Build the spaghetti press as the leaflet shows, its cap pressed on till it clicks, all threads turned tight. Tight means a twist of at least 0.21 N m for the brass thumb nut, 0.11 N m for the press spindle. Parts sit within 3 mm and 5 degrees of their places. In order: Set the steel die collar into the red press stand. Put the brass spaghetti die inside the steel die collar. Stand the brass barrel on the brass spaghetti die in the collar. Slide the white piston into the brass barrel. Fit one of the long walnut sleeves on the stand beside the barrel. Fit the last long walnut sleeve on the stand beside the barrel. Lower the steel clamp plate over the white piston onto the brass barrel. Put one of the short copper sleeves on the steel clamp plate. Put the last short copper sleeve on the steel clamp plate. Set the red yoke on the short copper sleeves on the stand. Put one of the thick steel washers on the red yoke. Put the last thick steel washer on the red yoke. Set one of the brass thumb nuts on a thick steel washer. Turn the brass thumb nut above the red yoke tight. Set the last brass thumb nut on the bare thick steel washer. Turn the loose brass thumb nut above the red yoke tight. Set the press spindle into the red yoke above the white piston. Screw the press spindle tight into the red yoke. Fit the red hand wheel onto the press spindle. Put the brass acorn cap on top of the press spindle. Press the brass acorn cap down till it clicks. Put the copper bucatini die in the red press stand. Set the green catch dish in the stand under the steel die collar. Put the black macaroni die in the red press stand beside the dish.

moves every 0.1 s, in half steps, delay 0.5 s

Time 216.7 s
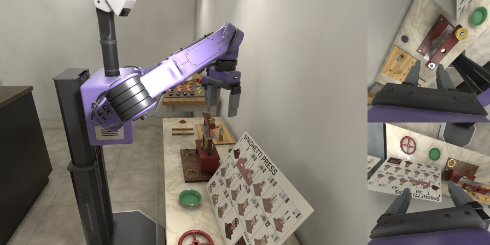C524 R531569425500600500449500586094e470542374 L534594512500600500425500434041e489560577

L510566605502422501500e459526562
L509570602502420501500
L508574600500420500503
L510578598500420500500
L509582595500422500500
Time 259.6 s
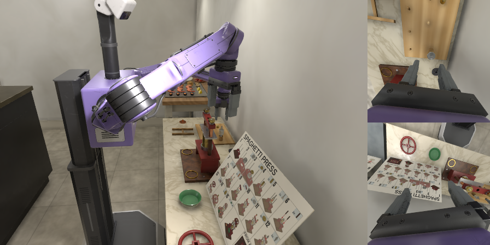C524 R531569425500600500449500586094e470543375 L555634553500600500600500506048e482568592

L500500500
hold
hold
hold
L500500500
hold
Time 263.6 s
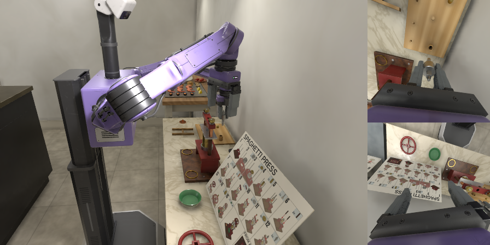C524 R531569425500600500449500586094e470543375 L556624545500600500596500527029e484560587

L463426401500420500500
L452426406500420500500e481438443
L441428409499418502500
L432428413499418502500
L424428415499418502500
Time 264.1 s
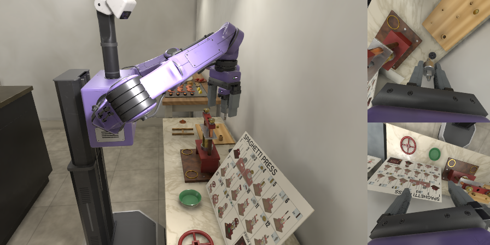C524 R531569425500600500449500586094e470543375 L555608525500600500569500573029e486548573

L419430419500420500500
L425440425500424500500e454440457
L433454434500430500500
L448480451499446502500
L463504465499464502500
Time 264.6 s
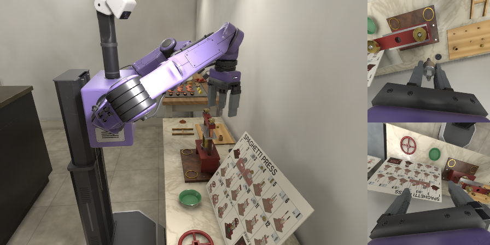C524 R531569425500600500449500586094e470543375 L543594506500600500520500598029e480535562

L478524479499480502500
L489532488
L496526495
hold
hold
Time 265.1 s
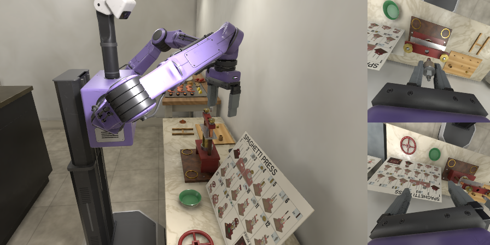C524 R530569425500600500449500586094e470543375 L531586494500600500476500597029e473525554

hold
hold
hold
hold
L499502502
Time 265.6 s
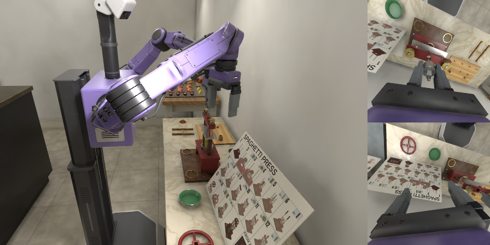C524 R531569425500600500449500586094e470543375 L529590492499600500473500596029e473525553

L497506501
L497510501
L497512501501500498500
L498514499
L500514500
L500510500
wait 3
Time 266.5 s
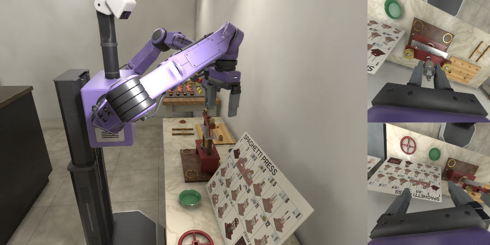C524 R531569425500600500449500586094e470543375 L529592493500600500473500596029e473525553

hold
L497508501500510500500e508494505
L498516499500518500500
L498524499500526500500
L500526500500528500500
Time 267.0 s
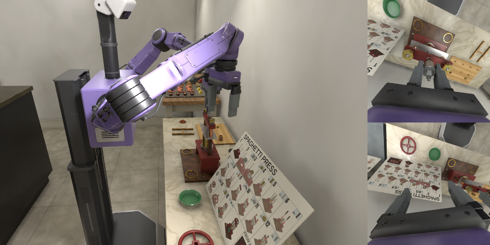C524 R531569425500600500449500586094e470543375 L529594492500600500473500596029e473525553

hold
L499508502500512500500
hold
hold
hold
L500500500
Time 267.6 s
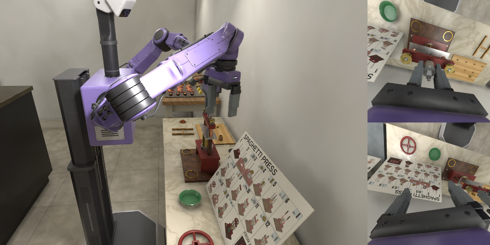C524 R531569425500600500449500586094e470542374 L529597492500600500486500599029e475526555

hold
L500502500
L500504500
L500508500
L500508500
hold
L499504502500500500500
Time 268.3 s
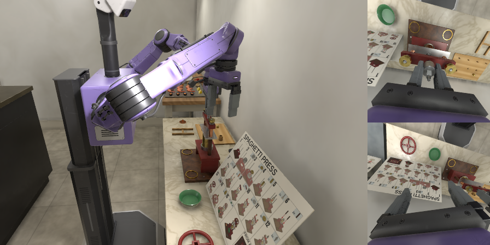C524 R531569425500600500449500586094e470542374 L529598492500600500489500599029e476526555

L500498500
hold
hold
hold
hold
hold
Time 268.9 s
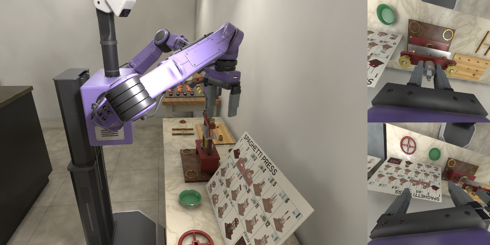C524 R531569425500600500449500586094e470542374 L529599492500600500489500599029e476527555

L500500500500546500500
L500500500500592500500
L500500500500630500500e532542536
L500500500500644500500
L500500500500648500500e536556537
L500500500500650500500
L500500500500650500500e534560528
L500500500500650500500
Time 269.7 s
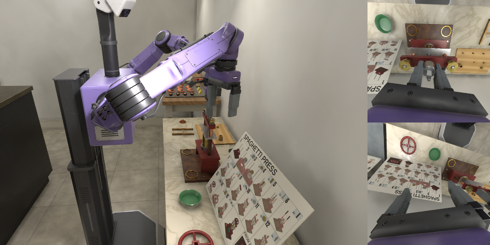C524 R531569425500600500449500586094e470542374 L529599492500600500525500597029e478529557

L500500500500650500500
L500500500500650500500e525560516
L500500500500650500500
L500500500500650500500e524564510
L500500500500650500500
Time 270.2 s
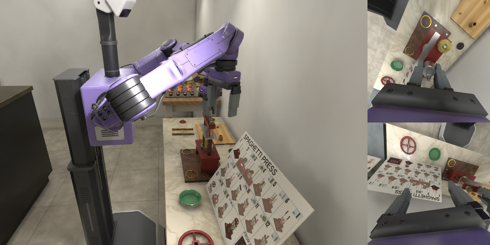C524 R531569425500600500449500586094e470542374 L529599492500600500595500530029e485540564

L500500500500652500500e521564504
L500502500500652500500
L500502500500652500500e518562494
L500502500500650500500
L500502500500650500500e514564490
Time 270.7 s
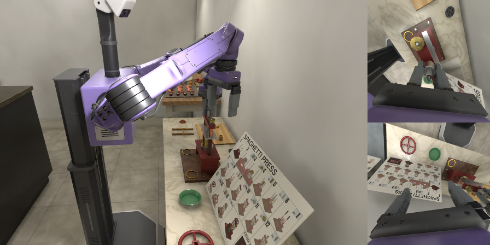C524 R531569425500600500449500586094e470542374 L529599492500600500568500427029e490552566

L500502500500650500500
L500502500500650500500e511566483
L500502500498650499500e506548490
L500502500498646499500e503530495
L500502500498628499500
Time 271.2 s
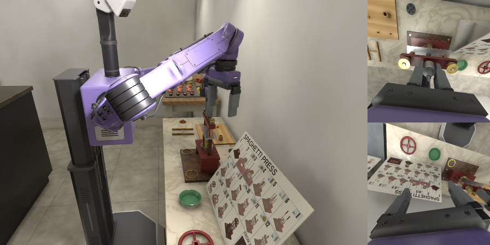C524 R531569425500600500449500586094e470542374 L529600492500600500483500402029e493563566

L500500500500602500500
L500500500500566500500
hold
hold
L498500499
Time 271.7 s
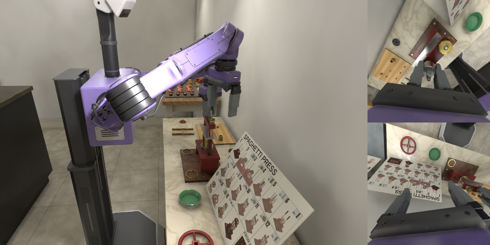C524 R530569425500600500449500586094e470542374 L529600492500600500408500461029e494572564

hold
hold
L498502499500456500510
L499502497500410500509e496468510
L500500500500370500500
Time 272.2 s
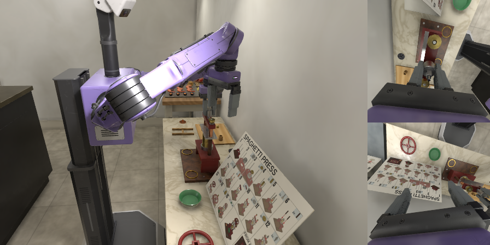C524 R531569425500600500449500586094e470542374 L529600493500600500401500489029e494574563

L500500500498356499500e492446516
L502498501498352499500
L500498500500352500500e487444513
L500498500500352500500
L500500500500352500500
L502500501500352500500e483440501
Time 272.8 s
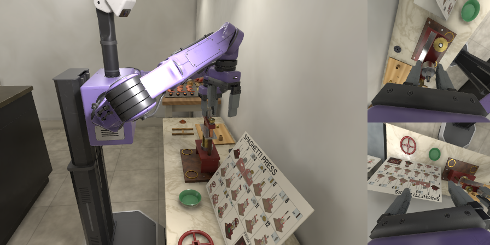C524 R531569425500600500449500586094e470542374 L529600492500600500421500438038e493567565

L501500503500352500500
L501498503500352500500e482446496
L500498500500352500500
L500498500500352500500e478446491
L500500500500352500500
